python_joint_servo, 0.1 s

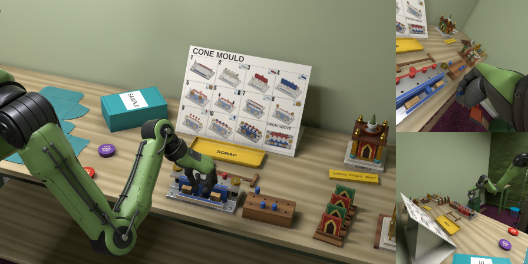R joints 6 31 124 -106 54, 450 -352 128, 2 -3 -100, 63 -77 4, 7, tips 15 36 124, 24 57 126, 6 57 126, -10 41 60. Torso joints 719. Base. Camera -512 -1137 1180, 63 52 -57, 64 -77 1
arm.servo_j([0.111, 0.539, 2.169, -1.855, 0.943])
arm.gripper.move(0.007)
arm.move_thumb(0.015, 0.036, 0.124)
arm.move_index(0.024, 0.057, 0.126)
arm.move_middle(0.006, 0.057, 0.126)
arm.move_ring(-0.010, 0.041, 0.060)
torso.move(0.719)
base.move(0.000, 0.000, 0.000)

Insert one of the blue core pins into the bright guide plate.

arm.servo_j([0.116, 0.533, 2.165, -1.855, 0.938])
arm.gripper.move(0.000)
arm.move_thumb(0.015, 0.041, 0.123)
arm.move_index(0.024, 0.055, 0.125)
arm.move_middle(0.006, 0.055, 0.125)
base.move(0.000, 0.000, 0.076)
